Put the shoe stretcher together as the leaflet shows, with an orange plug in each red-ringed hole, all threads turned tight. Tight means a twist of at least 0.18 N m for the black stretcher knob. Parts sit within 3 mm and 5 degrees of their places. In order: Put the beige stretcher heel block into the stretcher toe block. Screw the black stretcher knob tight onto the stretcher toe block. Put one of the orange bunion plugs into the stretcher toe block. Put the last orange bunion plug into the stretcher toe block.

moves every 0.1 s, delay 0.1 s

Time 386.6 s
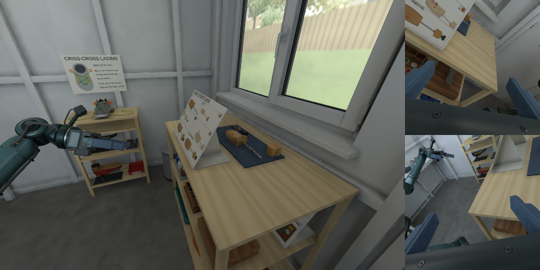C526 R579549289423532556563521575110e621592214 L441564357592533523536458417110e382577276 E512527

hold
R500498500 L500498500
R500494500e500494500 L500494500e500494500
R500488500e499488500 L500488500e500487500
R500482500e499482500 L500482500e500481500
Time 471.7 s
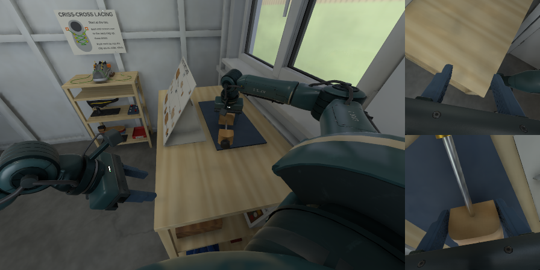C539 R529604400502597523400500509069e583547334 L467588307553577536552504415060e388562234 E461539

R505506547503478500500
R503514535503483499500
R501522519502491499500
R500523505
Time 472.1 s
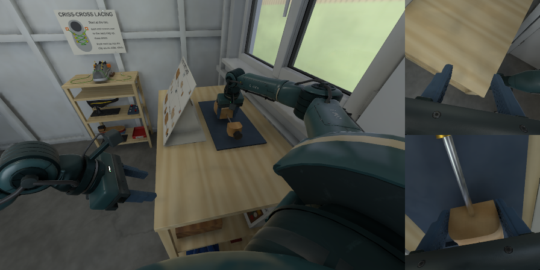C539 R531609416495597525402500482069e574548339 L467588307553577536552504415060e388562234 E461539

R499519500
R499511499
hold
hold
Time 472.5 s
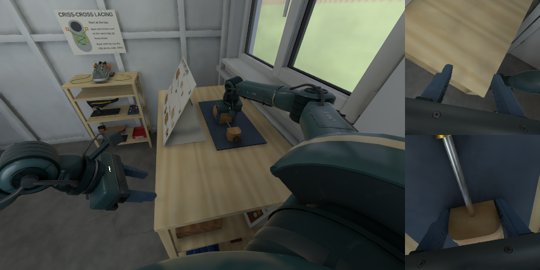C539 R531616417495597525402500481069e572551339 L467588307553577536552504415060e388562234 E461539

R500502500500500500523
hold
hold
hold
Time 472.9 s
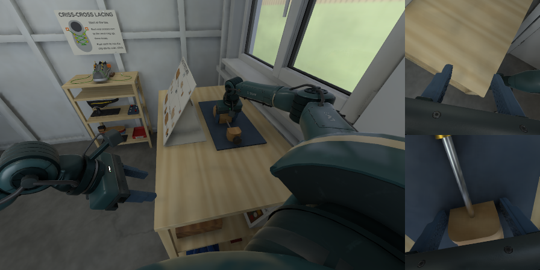C539 R531616417495597525402500481090e572551339 L467588307553577536552504415060e388562234 E461539

hold
hold
R500497500
R500483500
R500467500
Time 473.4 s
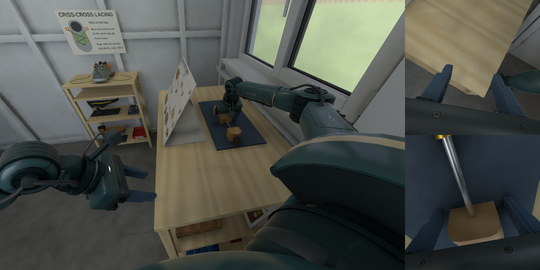C539 R531615417495597525402500481092e572551339 L467588307553577536552504415060e388562234 E461539

R500455500500502501500
R499453501500506502500
R499464506501522506500
R499479510502538511460
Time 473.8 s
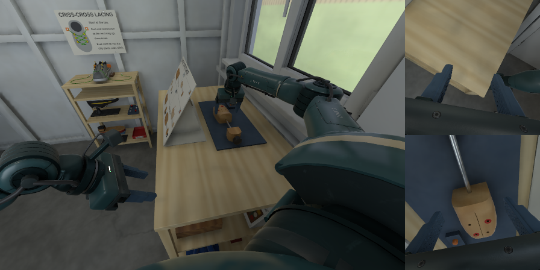C539 R531599417495596526401499485092e573547339 L467588307553577536552504414060e388562234 E461539

R498492512502546514460
R498497513502548516460
R498500513502549518460
R499500513503549518463
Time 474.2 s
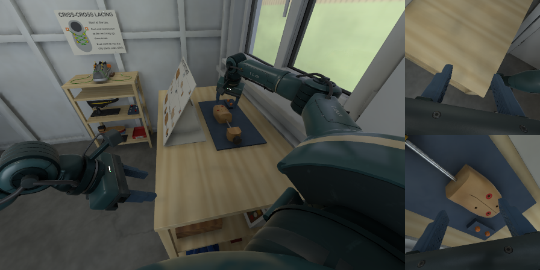C539 R530594422495595532411481542073e571546340 L467588307553577536552504415060e388562234 E461539

R498500512503548519500
R498499513503547520500
R498499513502547521500e495500502
R498499513502547522500e495499502
